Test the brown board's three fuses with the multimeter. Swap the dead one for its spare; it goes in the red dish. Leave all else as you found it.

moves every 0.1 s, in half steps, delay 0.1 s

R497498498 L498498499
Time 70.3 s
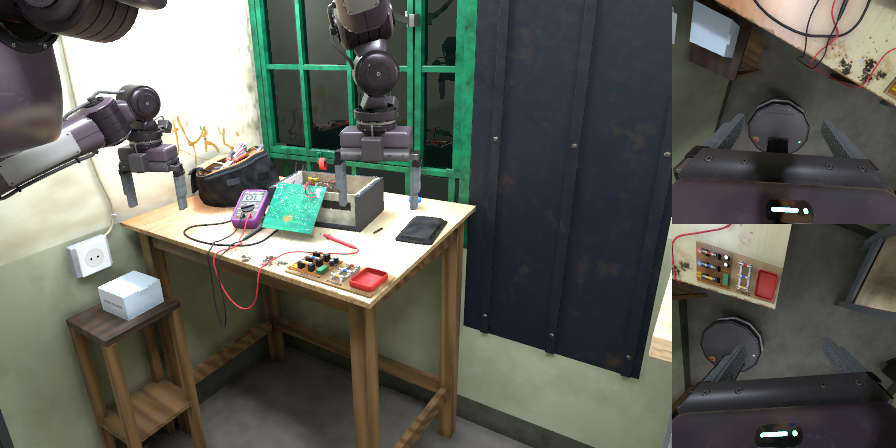C523 R514583454500600500596500473110e499472392 L401596507500600500596500473110e336568448

R497494498 L498494499
R497482498e501486503 L497484498e503484502
R497466498e501470503 L497468498e502466501
R497454498e502460501 L497456498e503456502
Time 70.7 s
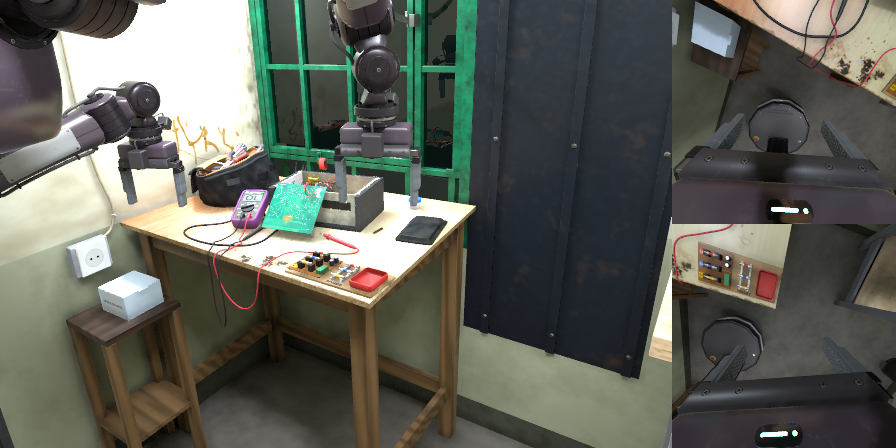C523 R514579454500600500596500473110e499469392 L401592507500600500596500473110e337565449

R498446496e500456500 L497448498e504456505
R498450496e499458502 L498452499e504458505
R497456498e501462503 L498456499e505460503
R497460498e501464503 L498460499e503460502
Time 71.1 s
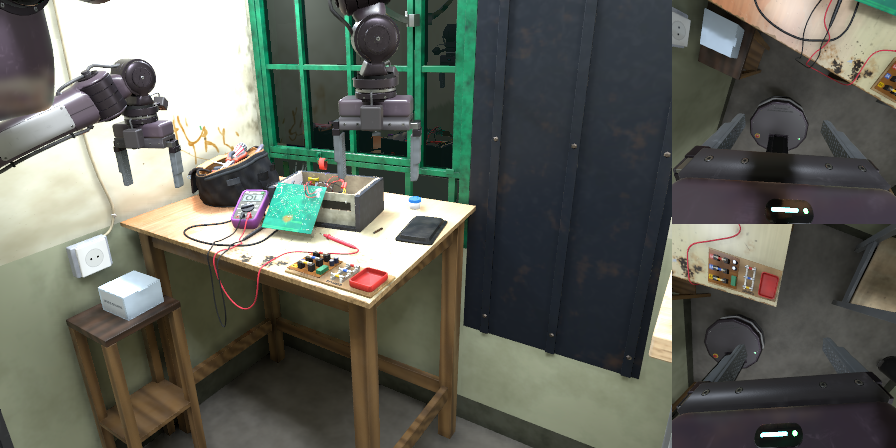C523 R514568454500600500596500473110e499459392 L401582506500600500596500473110e337555449

R498460499e502466504 L498462499e503460502
R497460498e502466504 L497462498e503460502
R497462498e502466504 L497462498e502460501
R497460498e502464504 L497462498e503458502
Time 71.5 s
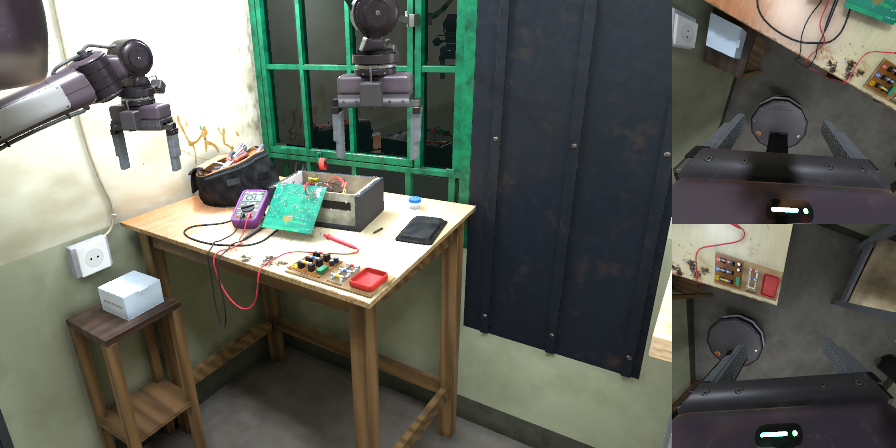C523 R514560454500600500596500473110e499450392 L401573507500600500596500473110e337547449

R497464498e502466504 L498466499e502458501
R497476498e504478505 L497478501e502466501
hold
hold
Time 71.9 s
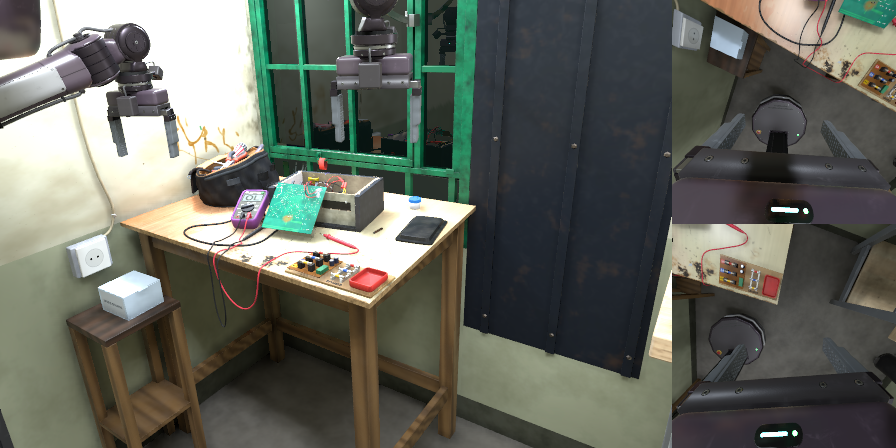C523 R514555454500600500596500473110e500445392 L401569507500600500596500473110e336540448

hold
hold
hold
B501499500
B504493498
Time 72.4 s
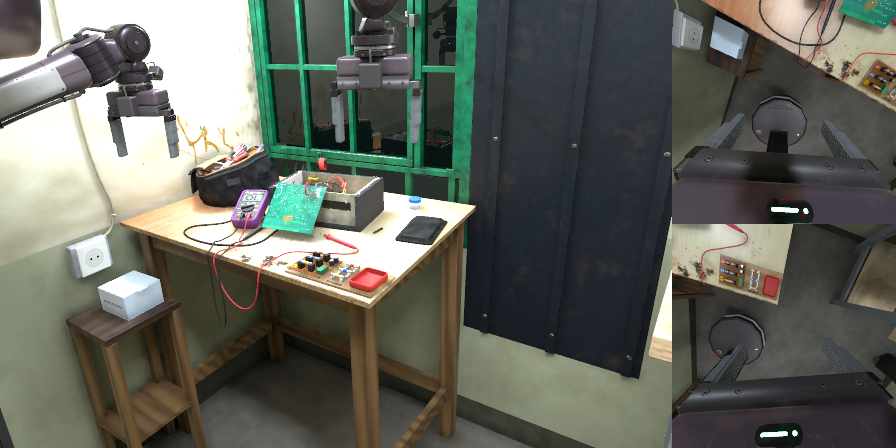C523 R514555454500600500596500473110e500445392 L401569507500600500596500473110e337540449

B508484495
B513475493
B518467491
B522460488
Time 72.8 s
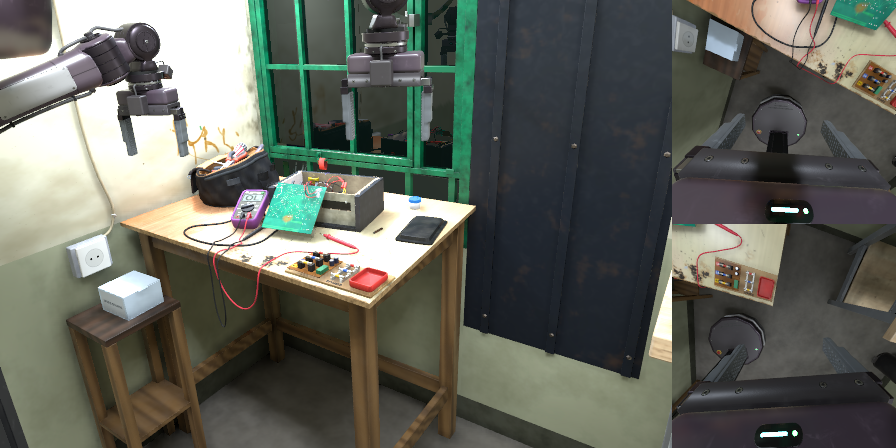C523 R523554454500600500596500472110e511445393 L411569508500600500596500472110e349540452

B524455487
B525452486
B526451485
B526451485
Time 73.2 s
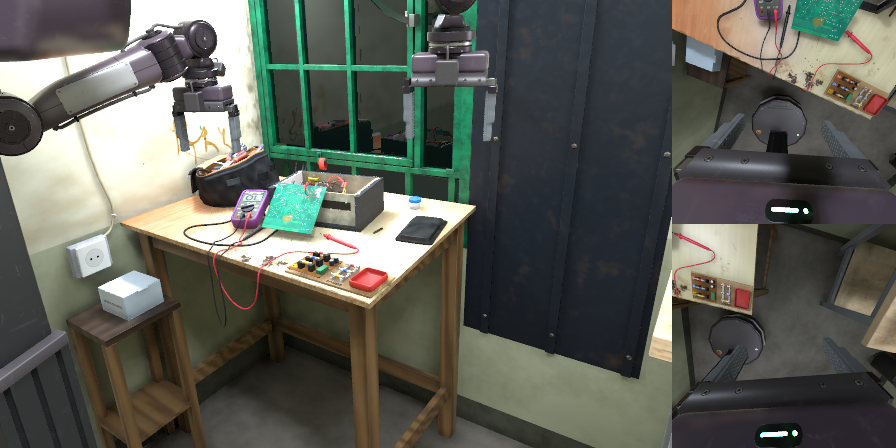C523 R549555452500600500595500468110e534445391 L440569512500600500595500468110e375540458

B526452486
B524455487
B521460489
B518467491
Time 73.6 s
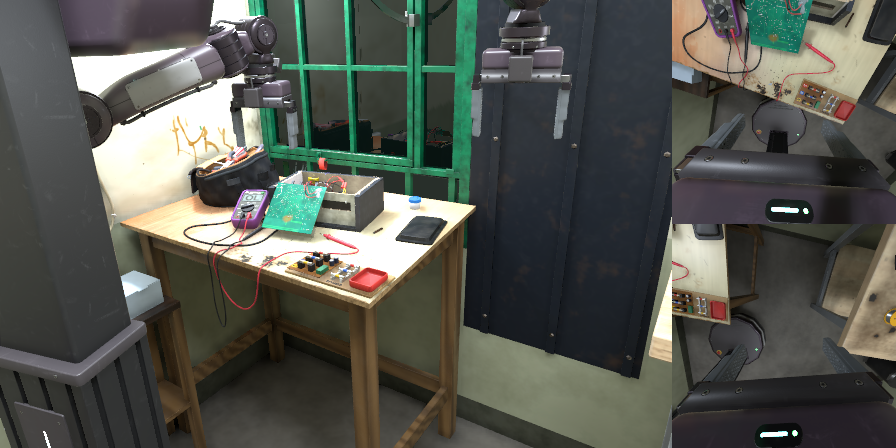C523 R574555450500600500593500464110e556445389 L468569513499600500593500464110e399540462

B514475493
B509483495
B504492497
hold
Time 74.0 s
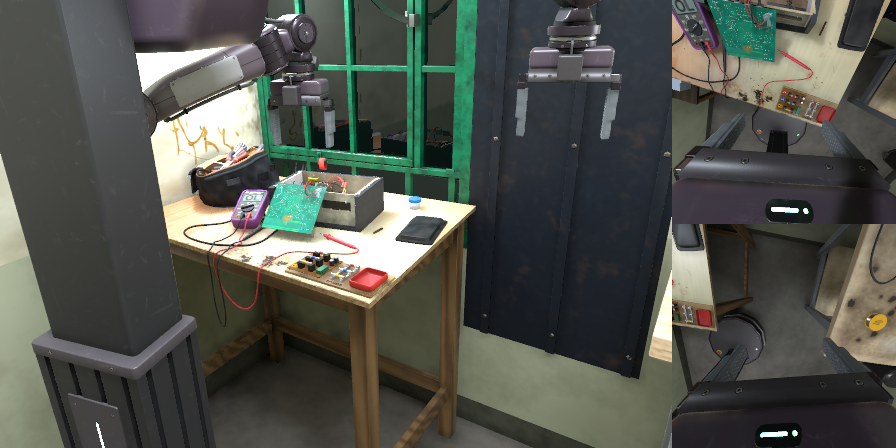C523 R587555448499600500592500462110e564444388 L481569514499600500592501462110e409540464

hold
hold
hold
hold
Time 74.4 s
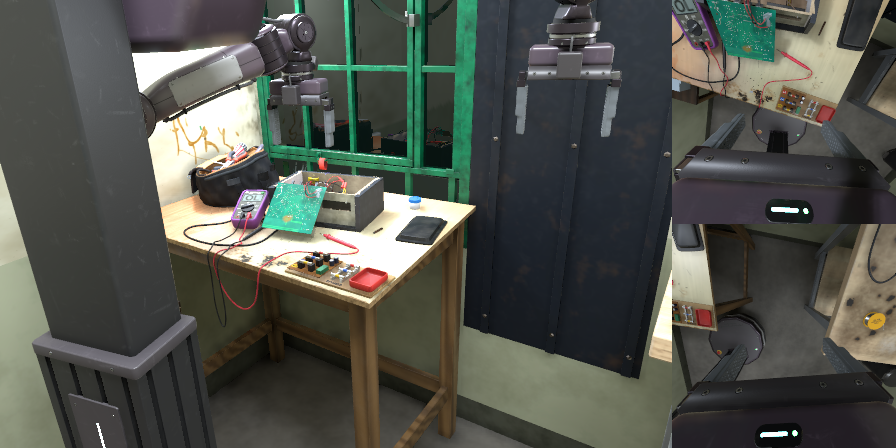C523 R585554448500600500592500462110e564445388 L480569514500600500592500462110e409540464

hold
hold
hold
hold
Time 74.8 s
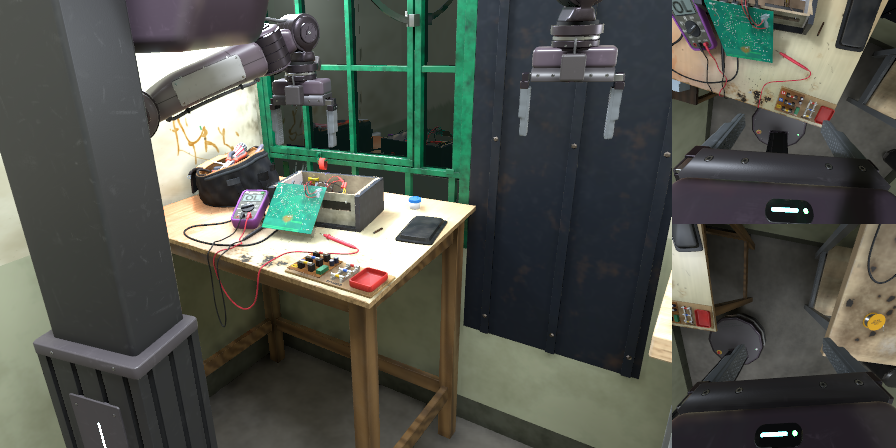C523 R587555448500600500592500462110e564445388 L481569514500600500592500462110e409540464

hold
Re505520493
Re507538483
Re508550478
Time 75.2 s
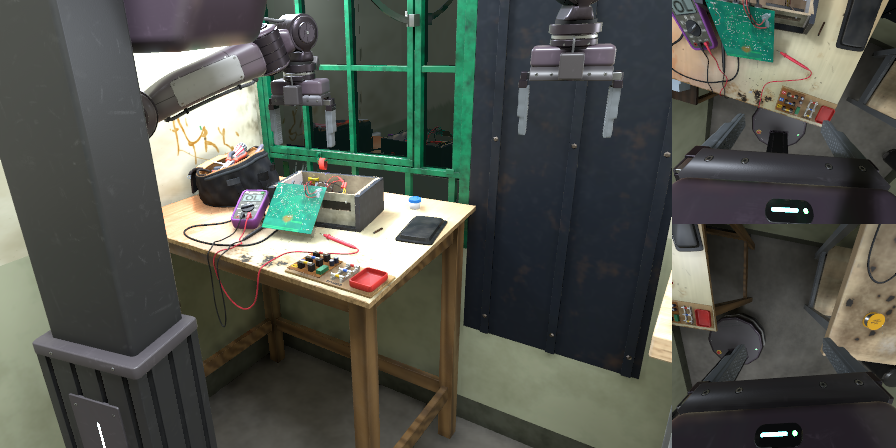C523 R586555448500600500592500462110e565448386 L481569514500600500592500462110e409540464

Re506552480
Re506554485
Re505550486
Re502540489
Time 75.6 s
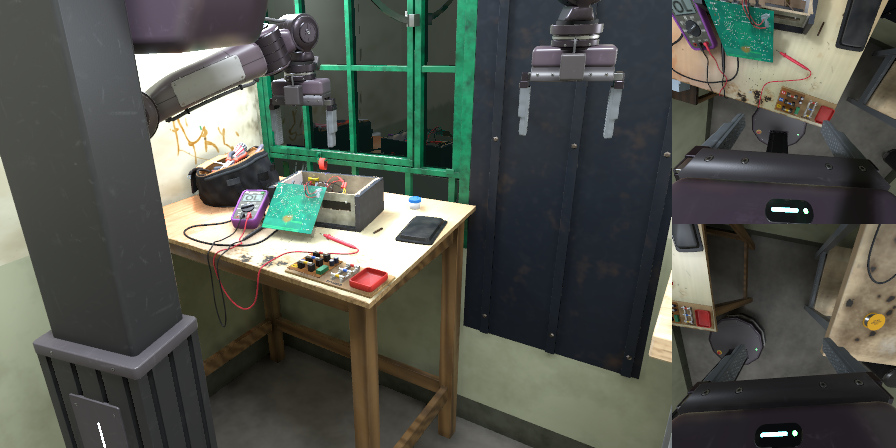C523 R586555448500600500592500462110e566458382 L481569514500600500592500462110e409540464

Re502534494
L498498499
Re502524501
Re502528497
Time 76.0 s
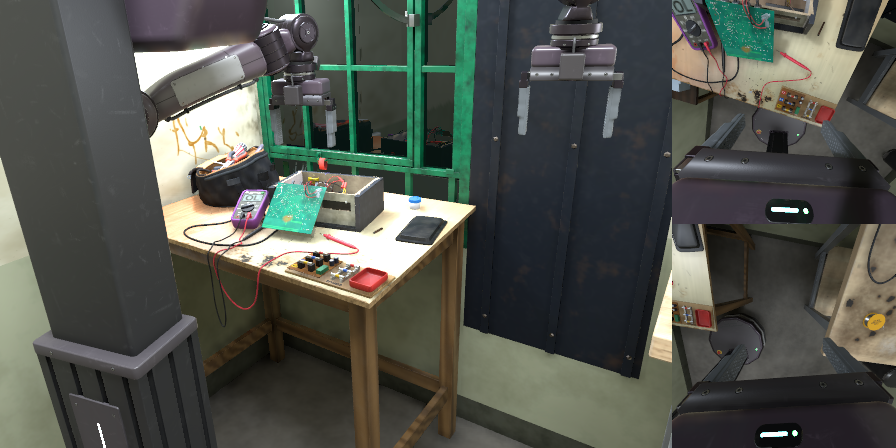C523 R586555448500600500592500462110e566463381 L481569514500600500592500462110e410540464

hold
hold
Re502518501 Le503500502
R496498499500500500460 L496500499500500500460
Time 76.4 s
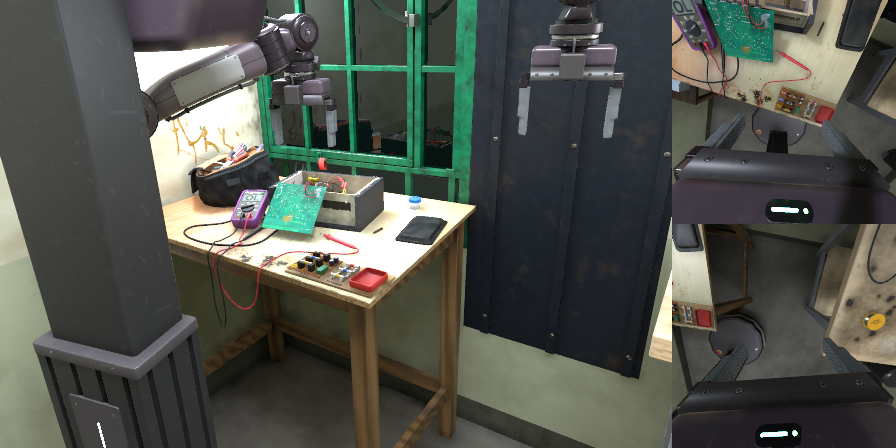C523 R586555447500600500592500462110e566465380 L481569514500600500592500462110e410540464

R488500511503496499460 L493500503500500500460
R475504519504492501460 L488502506501500498460
R456506540507484500460 L481506514504500498500
R436510558511478502460 L472510520504500498460
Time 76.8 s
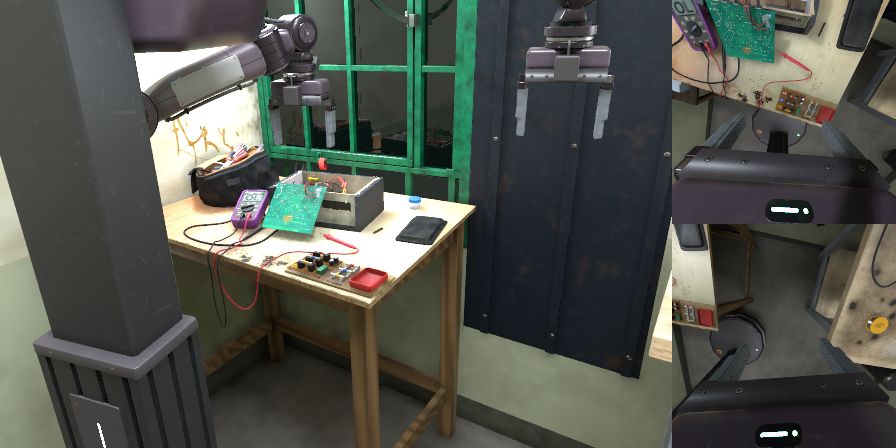C523 R583556451499600502594501466086e566468381 L479569515500600500592500462100e408541464

R426514568513474502460 L464514528505502496460
R424514569513474502460 L457518534507502497460e484506489
R424514569513474502460 L456522535507500497460
R426514568513472502465e506542538 L457522534508500496460
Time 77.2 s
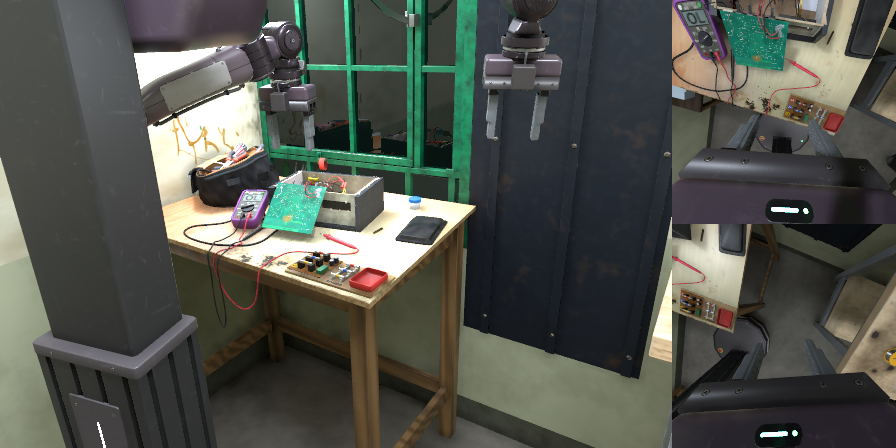C523 R567559466496599511599505486044e568477388 L471573522502600505592500461060e403542461

R425518567513472502500e503544541 L457526534511502495464
R424520569515474503500 L460532533511502495500
R425528567512474503500 L463536533511502495500
R429534565513474502500 L464538531512502494500
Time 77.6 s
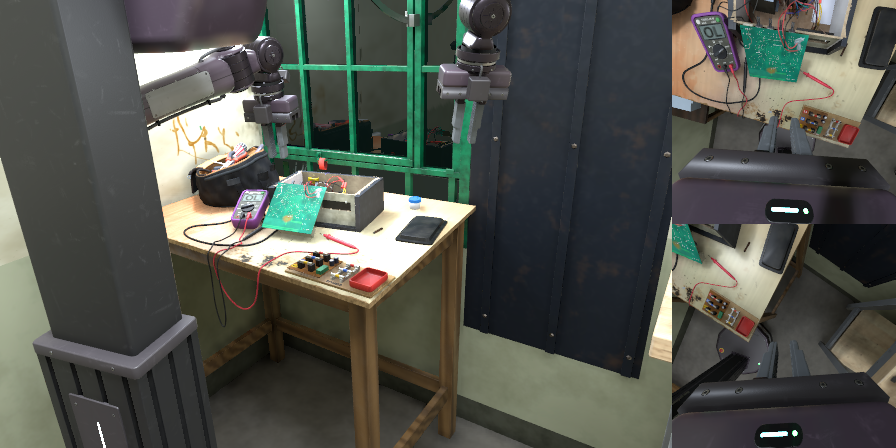C523 R550564482491598520599508508016e568488398 L463580530506599512592499460017e397543459

R431540562513476502500 L465540529513502495500
R434546557511478502500 L467542526513502495500
R434554557512478501500 L470544526515502493500
R438558555512478501500 L471546524515502493500
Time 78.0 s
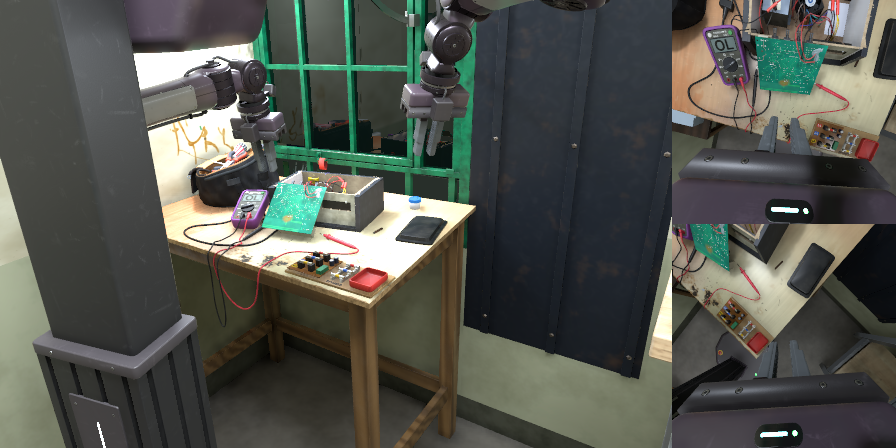C523 R535574496485595526596508527016e564500408 L456589536510597521591499458017e390544456

R440562551511480502500 L473548522515502493500
R444564549511480502500 L474548523516502491500
R444566546512480501500 L474548523516502491500
R443566548512480501500 L474546523516504491500
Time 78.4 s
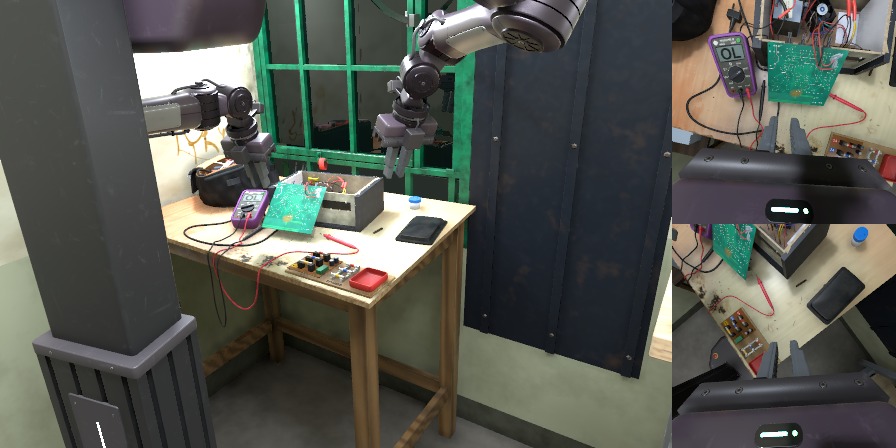C523 R523589508479593531590507543016e557510417 L450600542516593532590499457017e383543454

R444566549511482502500 L475548522515504493500
R444566549511482502500 L475548522515502493500
R443566548510480500500 L476546520516502491500
R444566546510480500500 L476546520515502493500
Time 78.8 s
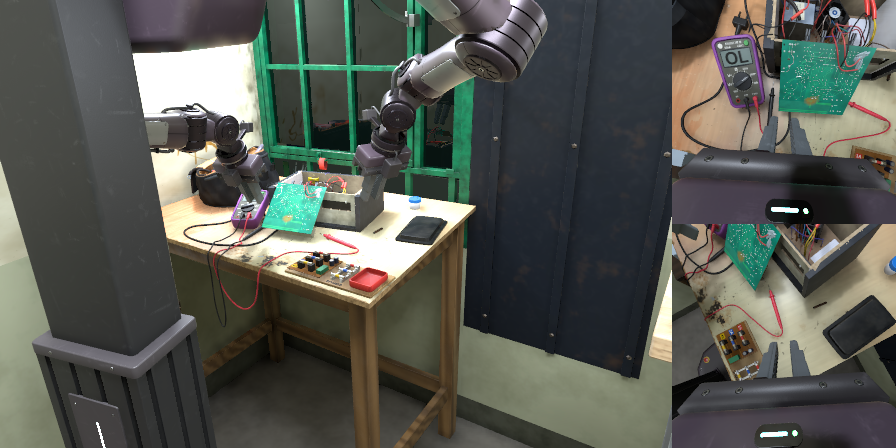C523 R510604519472590534583504556016e548519428 L445611547522588542589499455017e379543453

R447564546511482502500 L479540517513502495500
R451560544511484502500 L484530513511502495500
R463544533507486500500 L489522509508502496500
R475528519504490501500 L494512505
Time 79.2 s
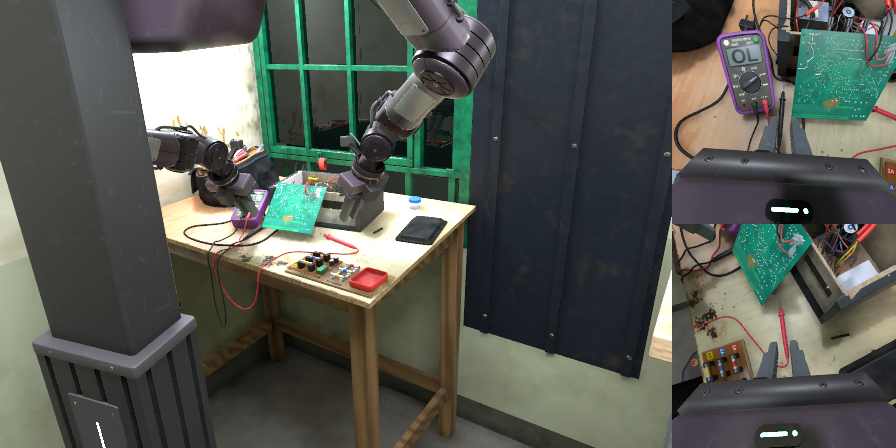C523 R498619529466587536574501568016e535523440 L441620551526583549588500453017e378543454

R489512509 L497504501503500499500
R497502501
hold
L499498497
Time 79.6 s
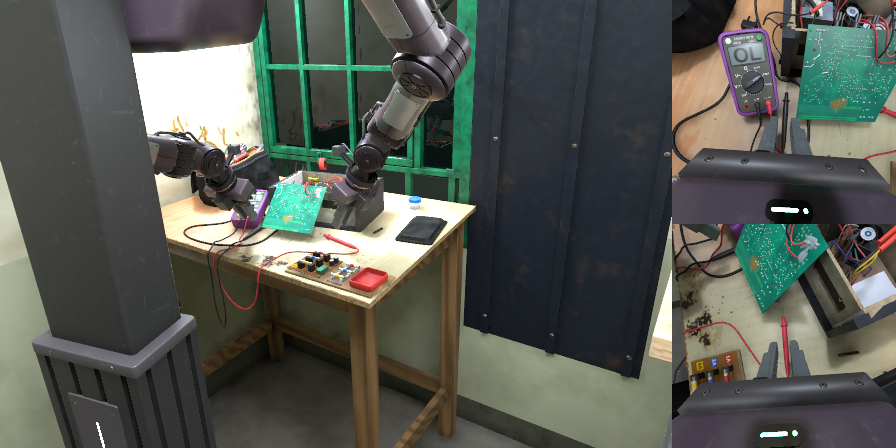C523 R496621531465587536572500570016e533523442 L440621552527582551588500453017e378543454

hold
hold
hold
R498498496 L499496497
hold
